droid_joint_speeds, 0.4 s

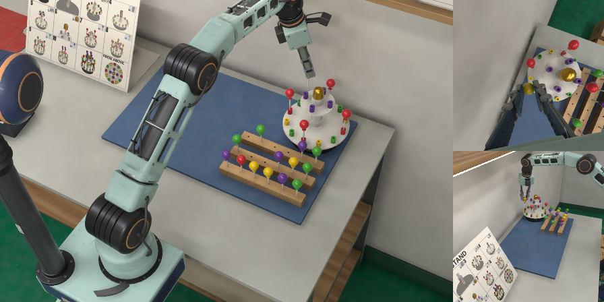R joints 4 49 -3 50 -10 71 49, 717 -126 197, 15 -22 -96, -80 -60 1, 23. Torso joints 306. Base. Camera -441 -613 1421, 51 35 -78, 50 -87 -6

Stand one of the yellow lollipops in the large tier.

[0.06, 0.07, 0.02, 0.01, 0.02, -0.10, -0.12, 0.86, 0.000, 0.000, 0.000, 0.000]
